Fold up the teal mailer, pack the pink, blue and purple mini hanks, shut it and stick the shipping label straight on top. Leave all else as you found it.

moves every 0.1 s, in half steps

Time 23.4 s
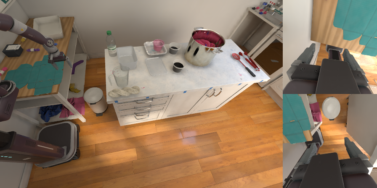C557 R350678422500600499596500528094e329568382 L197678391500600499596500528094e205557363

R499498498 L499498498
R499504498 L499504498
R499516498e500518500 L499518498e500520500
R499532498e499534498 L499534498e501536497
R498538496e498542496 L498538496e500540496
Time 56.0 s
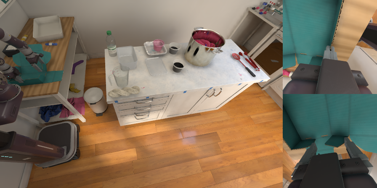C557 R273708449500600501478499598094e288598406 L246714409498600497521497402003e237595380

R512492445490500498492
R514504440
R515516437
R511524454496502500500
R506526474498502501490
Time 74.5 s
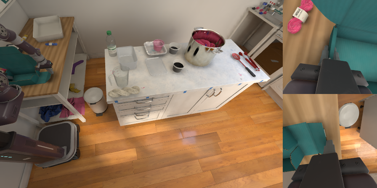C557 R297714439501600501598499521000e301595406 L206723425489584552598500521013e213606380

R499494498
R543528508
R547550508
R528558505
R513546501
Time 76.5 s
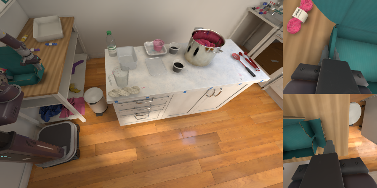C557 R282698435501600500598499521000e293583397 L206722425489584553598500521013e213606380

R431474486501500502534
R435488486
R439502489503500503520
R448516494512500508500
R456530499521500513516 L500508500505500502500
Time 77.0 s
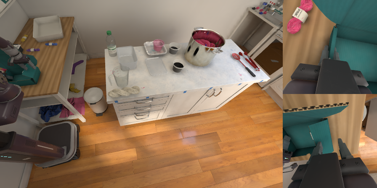C557 R266696432499600503598500521053e284582393 L206722425489584553598500521013e213606380

R464542502527500517500
R470546506531500517507
R480544509530500515500
R481540506525498513500
R488530503519500509500
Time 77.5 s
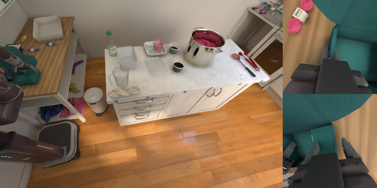C557 R257708434484594529597510522076e282591391 L206722425489584553598500521013e213606380

R496514500e523546447
Re527534452
R499500498e527530452
Re526530454
Re526528454
Re525528457
Re525528457
Re523526458
Re524526459
Re524526459
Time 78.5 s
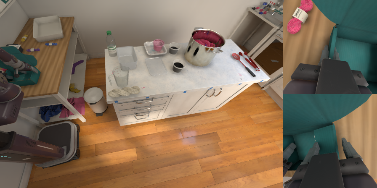C557 R257710434482593533597511522077e281593391 L206722425489584553598500521013e214606380

Re522526460
Re522524460
R499502498500500500492
R496512500508500499500
R493522503521502498488
R498530505524502496500
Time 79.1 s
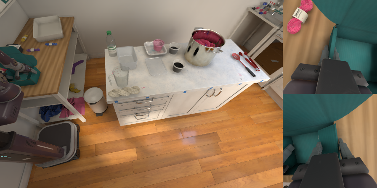C557 R256713435484589542597508522057e278595391 L206722425489584553598500521013e213606380

R505534507522502495493
R509534507519504494500
R511532506517504493488
R512522503512502493500
R512512503505500496489
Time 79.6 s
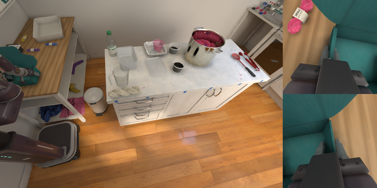C557 R258721436489583554598499521038e273605393 L206722425489584553598500521013e214606380

R514504503502500495500
R514502503504500490490
R516500502504500490500
R514496503503500492490
R512494503
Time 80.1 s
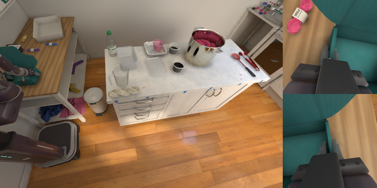C557 R261721437494583555597493521021e273604393 L206722425489584553598500520013e213606380

R510494502503502497490
R507494501504502498490
R504494500503500501491
R503494501502500504492
R501496502500502506493
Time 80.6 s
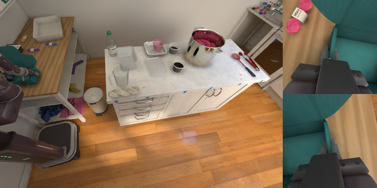C557 R261720437491583555598496521014e274603393 L206722425490584553598499520013e213606380

R501496502500500504493
R503496501501500502493
hold
hold
R502496499
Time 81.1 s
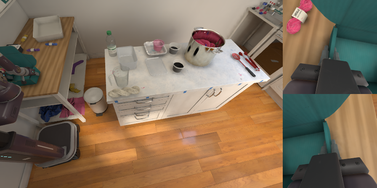C557 R261720437490583555598498521013e275603393 L206722425490584553598499520013e213606380

hold
hold
hold
R500508500500500500508
R499518498
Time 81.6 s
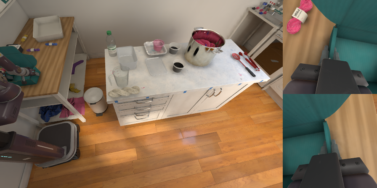C557 R261721437490583555598498520014e275604393 L206722425489584553598500520013e213606380

R499520498500500500508
R499522498502500499508
R499524498502500495500
R501526497504500490508
R500524500506500489500
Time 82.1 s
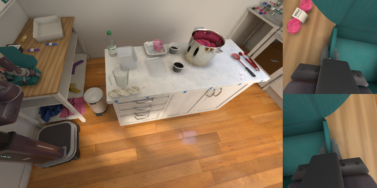C557 R261722437492584553598496521016e274606394 L206722425489584553598500521013e213606380

R500522500507500491508
R500522500
R500522500507502495508
hold
R498520501
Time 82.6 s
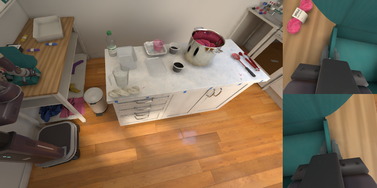C557 R261723437494585553597494522017e273606394 L206722425489584553598500521013e213606380

R498518501507502497510
R499510503507502497504
R499498503509504496492
R502494504
R502494504508502499481
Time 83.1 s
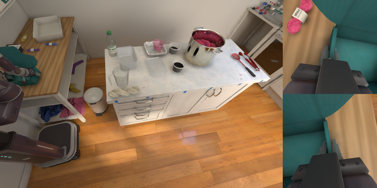C557 R262722437495584554597492521019e272605394 L206722425489584553598500521013e213606380

R501494502505502502500
R501494502503502503500
R501496502504502505500
R500496500502502506500
R501496502503500503500
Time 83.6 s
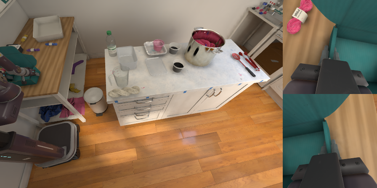C557 R261721437491584553598498520013e274604394 L206722425489584553598499520013e213606380

R501498502
hold
R503498501
R503500501504500500508
R503506501 L499510498
R503512501
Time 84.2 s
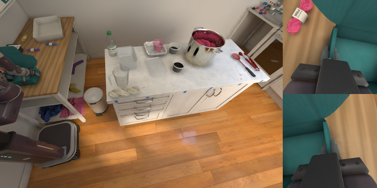C557 R261721437490584554598498521013e275605394 L206722425489584553598500521013e214606380

R503516501505502496500
R504522500503502492508
R504524500503500492500
R504524500505500491508
hold
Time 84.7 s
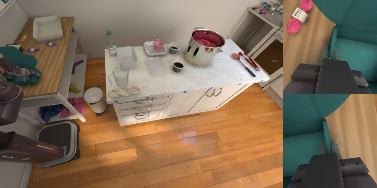C557 R262723437494584554598494521016e273606394 L206722425489584553598500521013e214606380

R503520501505500496508
R503520501
hold
hold
R501520502507502497510
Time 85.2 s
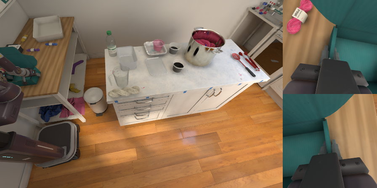C557 R262723437494584554598493521016e273606394 L206722425489584553598500521013e213606380

R498520501507502495504
R498520501507502495500
R496518502 L499508498
R496508500508502508500 L498502496
R499496498505502517500 L504496498
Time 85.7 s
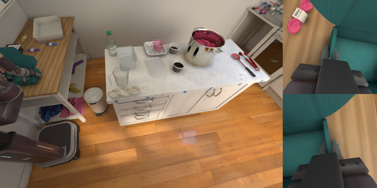C557 R261723436494585552597494522020e273606394 L206722425489584553598500521013e214606380

R523496503506502515500 L526496504
R551498513 L553496512504502500500
R565502516 L566496518
R569502519 L569498519
R567504519503502501500 L566498518
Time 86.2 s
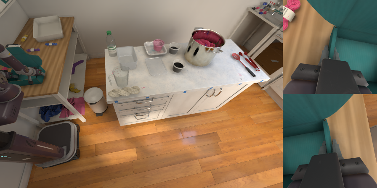C557 R273722439488584554598500521020e285605397 L219722428488583554598500521013e224606381

R566504518 L565498516
R566502518 L566498518
R560502518502500499518 L562498517502502499525
R535494516 L539490516503504492500
R508482514502502499518 L515482511503506486515
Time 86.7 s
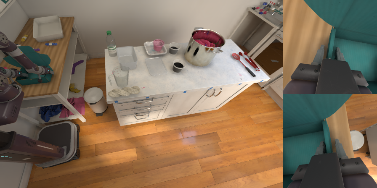C557 R289722444488584553598500521038e298605401 L234721433490583555598498520038e234607381

R495456504492502497500 L501462502491506478500
R496438491478500494500 L503442492478508473500
R500438485464500491500 L502440484464506483500
R503448481452500490500 L498448479452502499500
R505454481448500490500 L502452480446500506500
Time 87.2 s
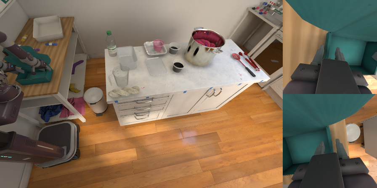C557 R288708442494595532598500520039e298589398 L235709431505594533598488518040e227594377

R507456482446500490487e499480503 L502454480445500508518e506474526
R534460488459500491500 L467464468464502507500
R568468495478500494487 L418482454493504503530
R588474497 L389492454510504504500
R593474500495502498486 L382496463516506506503
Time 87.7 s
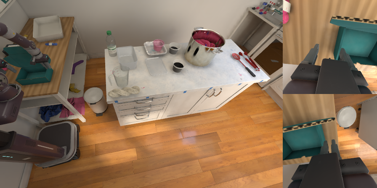C557 R298700441499600503598500521013e304584398 L224701424501599511598497518071e220586377

R595476503495500498500 L383504491517506508500
R595478508495500498500 L384510523515506509500
R567484504 L386514544514506512500
R529492501 L387516552514504513500
L389516551514504513500
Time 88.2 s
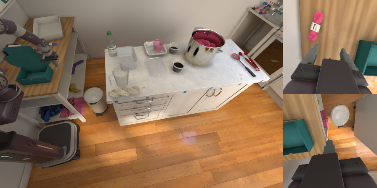C557 R319695442499600500598501520000e315583398 L191704430494596526599503512074e203590377

R500498496 L397514548514504513500
L423508535511502511500
L458504518507502506500
L482500508
hold
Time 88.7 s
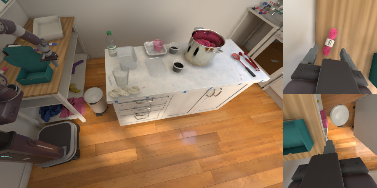C557 R319695442500600500598500520000e315583398 L175707438489594534599508509074e195596380

hold
hold
hold
hold
L498498496
hold
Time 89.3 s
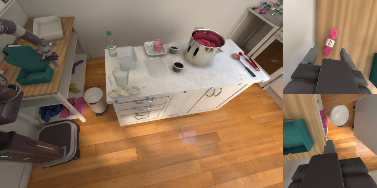C557 R320695442500600500598500520000e315583398 L174707438488593534599509510074e195596379

hold
L493538518
L487576536
L488578529
L495560513
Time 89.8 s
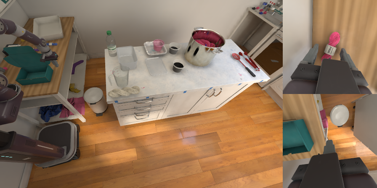C557 R319695442500600500598500520000e315583398 L172721444489594533599508510074e193609384

L499534503503498501500
L502510499503498501460
L501502497501500502460
L499504498500500500460
L500502500500500500460
